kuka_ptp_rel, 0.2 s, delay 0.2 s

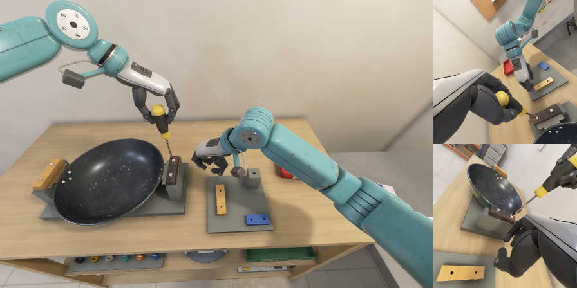R joints 54 20 -53 107 51 -79 3, 457 1 141, 0 0 -100, 49 87 0, 6, tips 17 32 106, 18 63 108, 6 43 75. L joints 103 40 -84 89 114 -69 -33, 511 118 301, 0 1 -100, -16 99 0, 23, tips 16 -26 125, 24 -64 126, 6 -63 126. Torso joints 317. Base. Head -3 46. Camera 146 -4 574, 70 -4 -72, -5 -100 0

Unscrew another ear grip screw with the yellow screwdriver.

R: PTP_REL {A1 -0.01, A2 0.04, A3 0.05, A4 -0.17, A5 0.11, A6 0.10, A7 -0.16}
R: GRIP(6.1)
L: PTP_REL {A1 0.08, A2 -0.43, A3 -0.12, A4 -0.57, A5 0.04, A6 -0.36, A7 -0.46}
L: GRIP(7.7)
L: SET_index({index_x 0.2, index_y -1.1, index_z 1.0})
